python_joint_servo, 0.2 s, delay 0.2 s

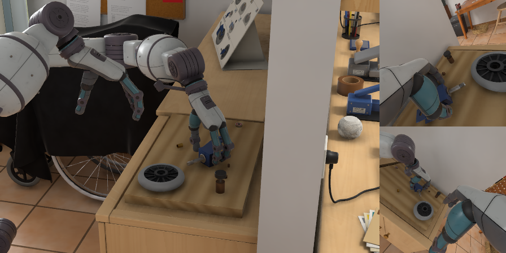R joints 138 62 -65 121 -99 98 -123, 647 -250 260, 0 0 -100, 100 0 0, 119, tips 21 -14 152, 30 130 154, 6 130 155. L joints 123 22 -75 81 75 -67 16, 881 -85 64, 0 0 -100, -73 68 0, 66, tips 21 -14 153, 30 -101 155, 6 -100 154. Torso joints 282. Camera 984 -1634 916, -9 89 -45, 100 10 0
right.servo_j([2.404, 1.076, -1.143, 2.117, -1.730, 1.704, -2.155])
right.gripper.move(0.119)
right.move_thumb(0.021, -0.014, 0.152)
right.move_index(0.030, 0.130, 0.154)
right.move_middle(0.006, 0.130, 0.155)
left.servo_j([2.143, 0.383, -1.318, 1.419, 1.310, -1.171, 0.286])
left.gripper.move(0.066)
left.move_thumb(0.021, -0.014, 0.153)
left.move_index(0.030, -0.101, 0.155)
left.move_middle(0.006, -0.100, 0.154)
torso.move(0.282)

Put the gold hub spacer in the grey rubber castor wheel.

right.servo_j([2.403, 1.077, -1.143, 2.119, -1.731, 1.704, -2.155])
left.servo_j([2.175, 0.379, -1.328, 1.409, 1.338, -1.176, 0.286])
left.gripper.move(0.067)
left.move_middle(0.006, -0.101, 0.154)
